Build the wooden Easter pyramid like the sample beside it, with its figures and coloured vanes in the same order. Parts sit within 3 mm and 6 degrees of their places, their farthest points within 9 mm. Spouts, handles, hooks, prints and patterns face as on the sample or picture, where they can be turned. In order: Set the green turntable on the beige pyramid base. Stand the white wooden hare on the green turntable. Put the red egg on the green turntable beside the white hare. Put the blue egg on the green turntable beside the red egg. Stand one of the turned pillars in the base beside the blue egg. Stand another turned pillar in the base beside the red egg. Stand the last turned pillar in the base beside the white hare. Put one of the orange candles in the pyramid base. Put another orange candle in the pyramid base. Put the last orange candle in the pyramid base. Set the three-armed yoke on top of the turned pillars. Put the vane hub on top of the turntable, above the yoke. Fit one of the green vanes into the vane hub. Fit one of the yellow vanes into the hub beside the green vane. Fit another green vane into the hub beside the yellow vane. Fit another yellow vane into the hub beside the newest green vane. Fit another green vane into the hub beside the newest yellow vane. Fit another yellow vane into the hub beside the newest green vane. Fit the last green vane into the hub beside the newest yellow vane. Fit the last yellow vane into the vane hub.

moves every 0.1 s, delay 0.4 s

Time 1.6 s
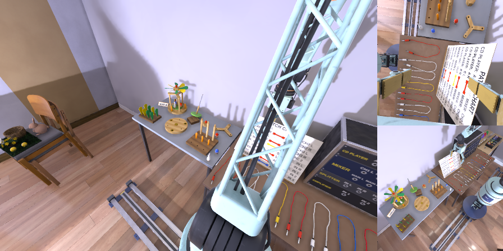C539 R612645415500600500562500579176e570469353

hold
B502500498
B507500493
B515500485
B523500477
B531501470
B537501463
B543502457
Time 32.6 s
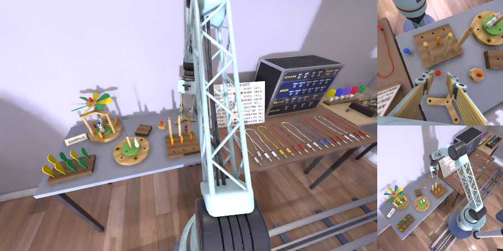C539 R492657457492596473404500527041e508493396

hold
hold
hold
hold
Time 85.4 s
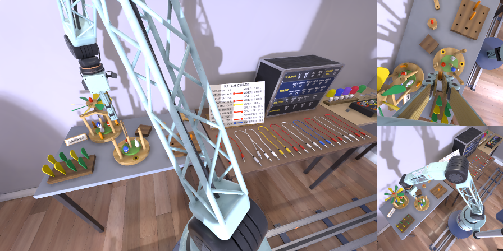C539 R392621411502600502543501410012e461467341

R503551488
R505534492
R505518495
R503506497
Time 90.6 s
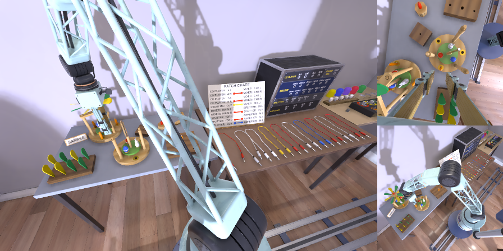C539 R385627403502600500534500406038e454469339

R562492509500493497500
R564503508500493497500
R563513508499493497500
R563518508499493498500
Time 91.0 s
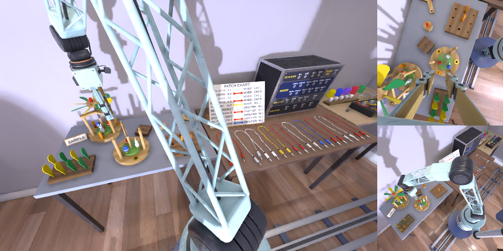C539 R400608406506600502543500410038e468461333

R561523507499493498500
R559527506499493499500
R557531506499493500500
R557533506500493500500
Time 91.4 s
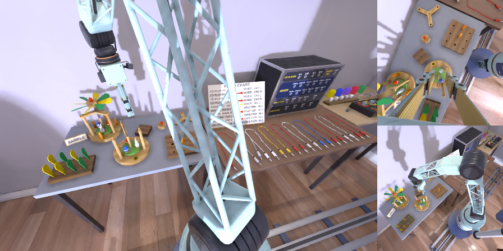C539 R426610410506600502552499415038e481457332

R555536506500493501500
R552538505499493501500
R551540505499494501500
R549542505500495501500
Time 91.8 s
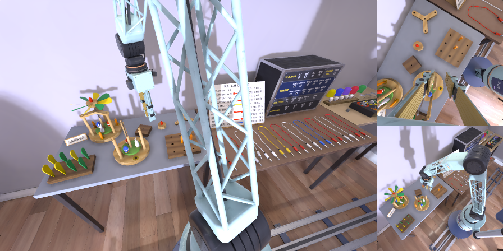C539 R450621413504600501561498421038e489456337

R545541504500497500500
R538537503
R525526502
R513514501501500498500
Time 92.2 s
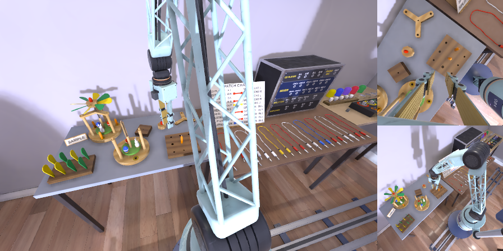C539 R469635415500600500568499426038e495459345

R505506500
hold
hold
hold
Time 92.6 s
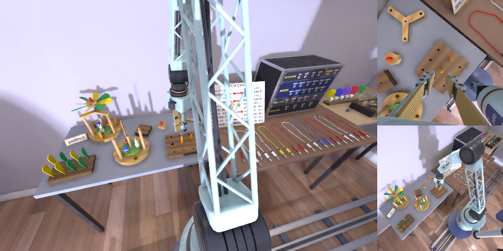C539 R485650416499600499569500428038e501464358

hold
hold
hold
R500507500
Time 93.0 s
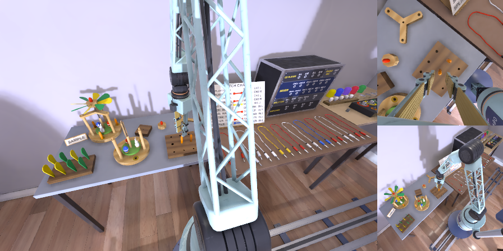C539 R486651417500600500570500428038e500465358

R499515500
R499525500
R499529500
R500527500
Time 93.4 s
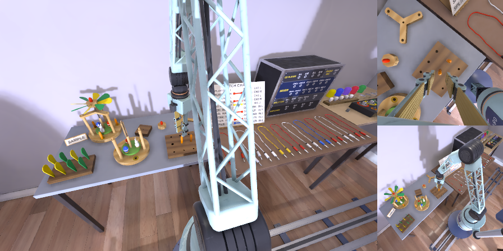C539 R485652417500600500570500428038e500465359

R500520500500500501469
R500510499
R500504499
hold
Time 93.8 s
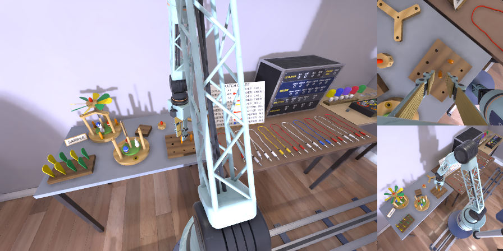C539 R485663416500600499570499428038e497471368

hold
hold
R500498501
R500493501
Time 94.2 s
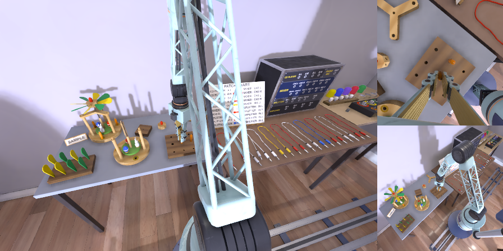C539 R485665416500600499570500428013e497473371

R500482500
R498472498500498500500
R489467491500493500500
R476469484500487499500
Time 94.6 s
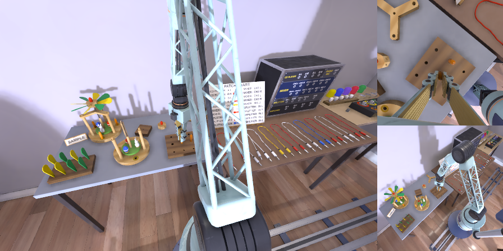C539 R485665416500600499570500428012e497473370

R461479477500476499500
R450490473500467500500
R443500471499462501500
R440503471498461502500
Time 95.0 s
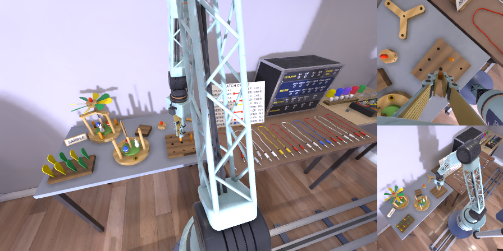C539 R480652413500600500576500435012e497465357

R440507472498460502500
R440509473498460502500
R440511474498461503500
R441512475498463503500
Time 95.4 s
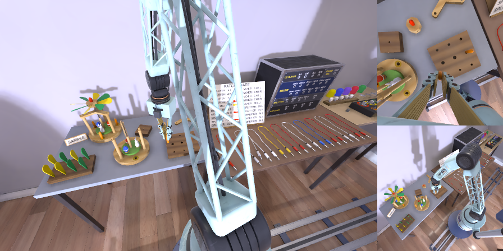C539 R459650402502600501598498481012e484463348

R445513477498470503500
R452513480498480502500
R467510487498490502500
R482507493
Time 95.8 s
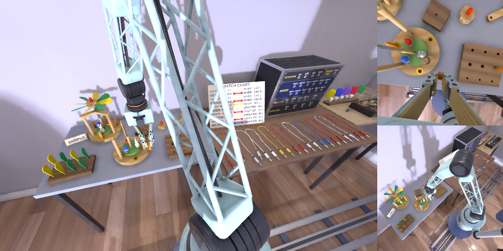C539 R434654391502600501593498536012e468466345

R493503497499499503500
hold
hold
hold
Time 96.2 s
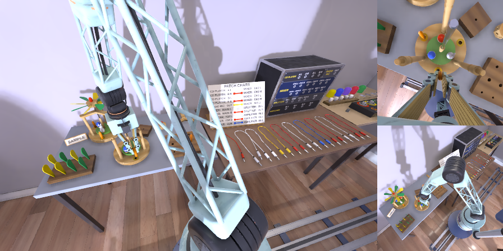C539 R420658385502600500585498553012e458470344

hold
hold
hold
R500504500500501499500
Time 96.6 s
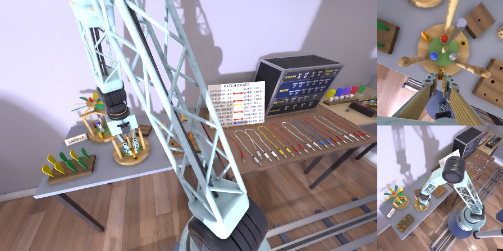C539 R419658384500600500585500553012e458470344

R500509500500501498500
R500513500
R500513500
R500512500501500500500
R500512500
R500512500
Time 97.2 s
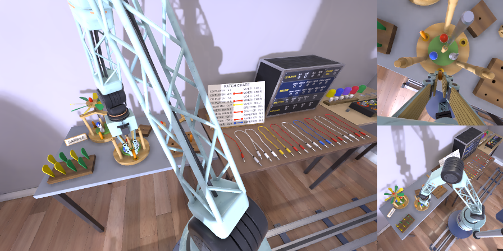C539 R419661384502600499585499553012e455472346

R500511500
R500509500
R500511500
R500513500
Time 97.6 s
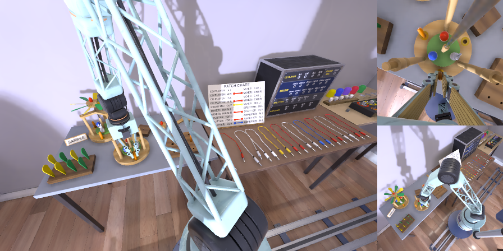C539 R419666384502600500585498552012e452475348

R500515500
hold
hold
hold
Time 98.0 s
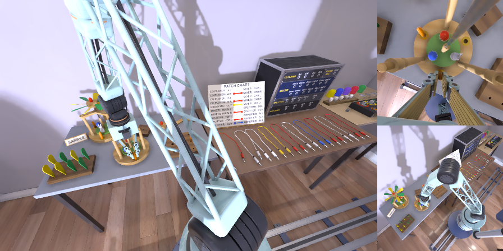C539 R419666385502600500585498552012e452475349

hold
hold
R500511500
R500508500
R500504500
R500501500500500500530
R500500500
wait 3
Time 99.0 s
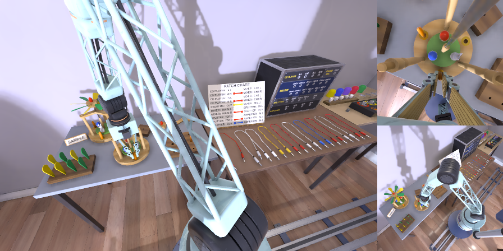C539 R419666384502600500585498552012e453475349

hold
hold
hold
R500498500
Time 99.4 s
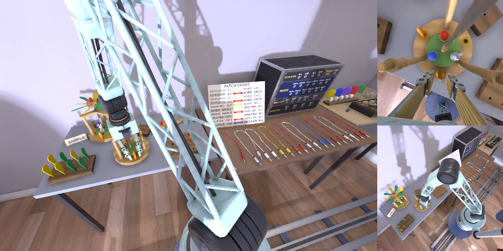C539 R419666384502600500585499552043e453475349

R500494500
R500485500
R500476500
R504467500
R509463502
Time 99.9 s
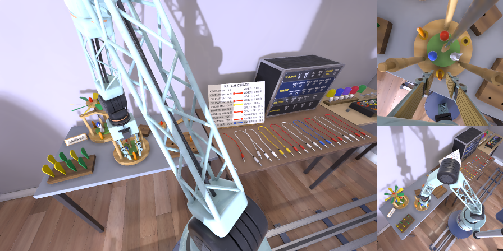C539 R419665384502600500585499552042e453474348

R525465507499498502500
R539472513498497503496
R551480519498496504500
R553488522498496504500
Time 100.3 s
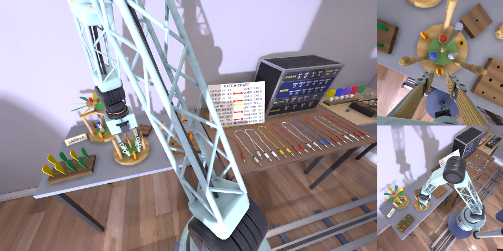C539 R420654384502600500585499553042e459469343

R555493526499495503500
R556496528499495501500
R556499529500495499500
R557502530501495498500
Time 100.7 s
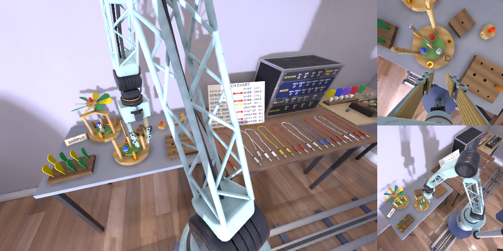C539 R439643392494600498582506557038e480460340

R557506529502495496500
R558508528503495495500
R557511527503495494500
R557513525503496493500
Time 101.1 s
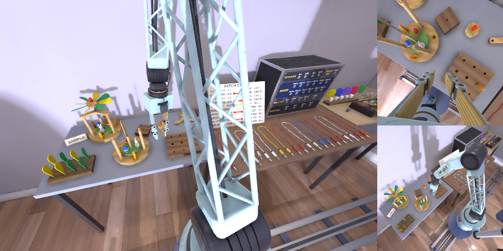C539 R462642404491600496577510563038e494459346

R553515522503497493500
R547516517
R533513511502499496500
R518508505
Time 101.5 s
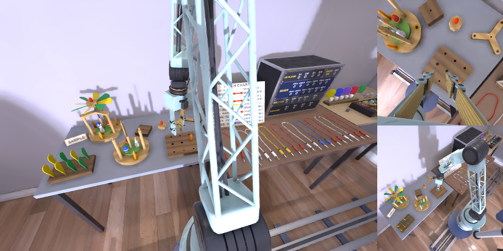C539 R483645414494600498573506568038e501461352

R506503501
R502502501
hold
hold
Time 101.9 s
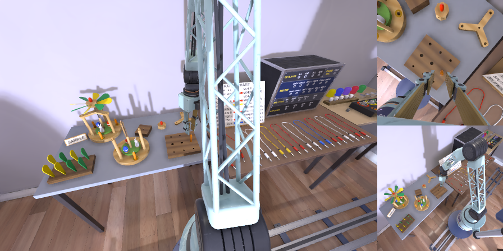C539 R500650420498600499571502570038e510465360

hold
hold
hold
R500507500
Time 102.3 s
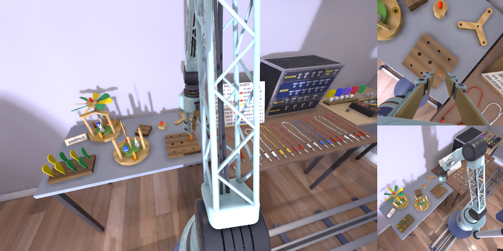C539 R500651420499600500572500570038e509465360

R500515500
R500526500
R500530500500500499500
R500527500
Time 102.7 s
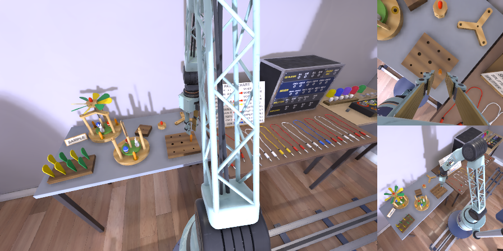C539 R500651420500600500572500570038e509465361

R499519500500500500469
R500510500
hold
hold
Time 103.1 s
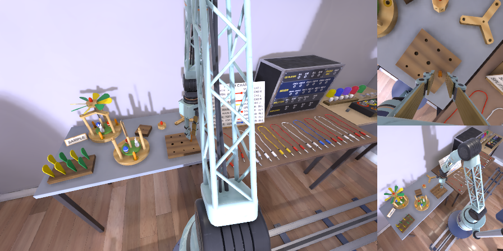C539 R500663420501600499572500570038e507471370

R500500500
hold
hold
hold
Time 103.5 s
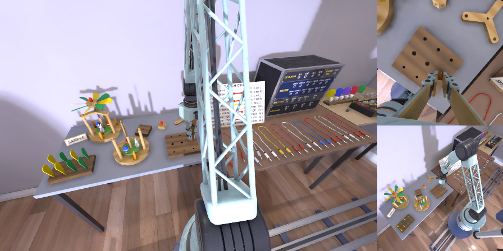C539 R500665420500600500572500570013e507473373

R500498500
R500493500
R499481500
R496469500500499500500
R486459500499492500500
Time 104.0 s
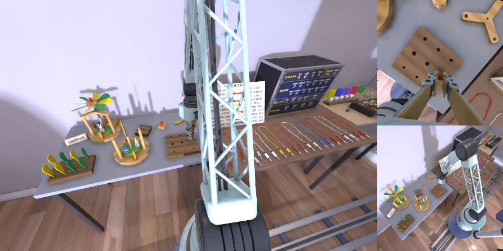C539 R500665420500600500572500570012e507473373

R473456501499484500500
R457464502498474500500
R445476502498466501500
R438490503498462502500
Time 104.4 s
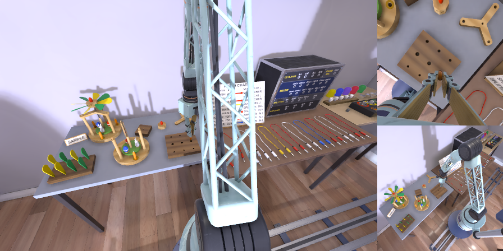C539 R498654420500600500569500573012e507466363

R436497502499461503500
R436505502499460504500
R436510502500460504500
R437515502500461503500
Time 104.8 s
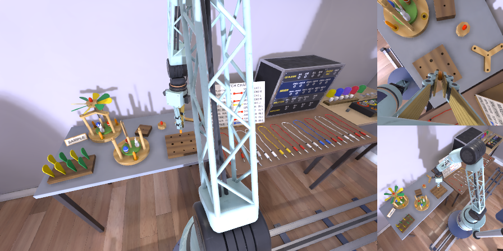C539 R478642421502600498531501595012e497463355

R437517501501461503500
R439520501501462503500
R440521501501464503500
R445522501501473502500
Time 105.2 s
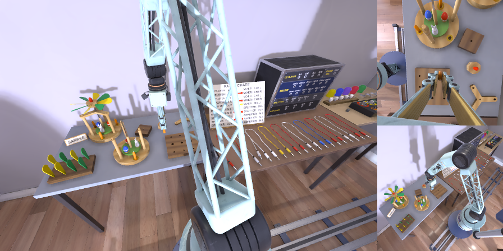C539 R452646422501600498475502597012e482468358

R451521501501483502500
R466516501501492502500
R482509500
R493503500
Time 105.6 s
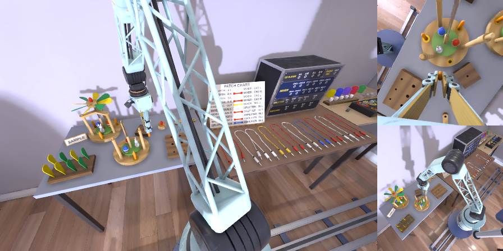C539 R427654422502600499432502574012e466476362

hold
R500501500
hold
hold
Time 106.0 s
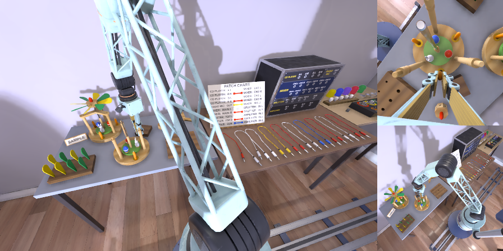C539 R418658422501600500427501569012e459480364

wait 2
R500505501
R500509501
R500513501
R500512500501499500500
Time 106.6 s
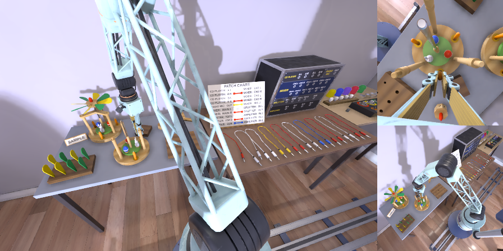C539 R418658422500600500427500569012e460480364

R500513500
R500513500
R500512500
R500510500
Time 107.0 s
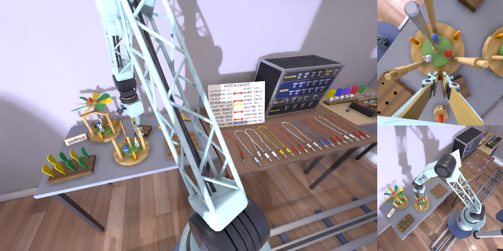C539 R418662422500600499427501569012e458483366

R500509500
R500511500
R500513500
R500515500
